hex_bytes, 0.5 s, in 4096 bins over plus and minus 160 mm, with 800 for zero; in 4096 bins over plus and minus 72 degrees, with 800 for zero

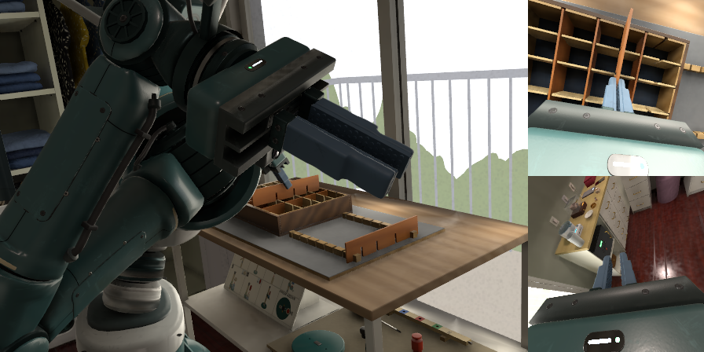R 68 75 314, 75 48 -46, -62 26 -74, 15. L 27 373 1472, 41 88 25, 52 0 -85, 2. Base. Camera 479, -2 23 97, 99 11 0

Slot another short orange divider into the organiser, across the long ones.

800800800800800800DBE7D180281C80380C800FEF800800800
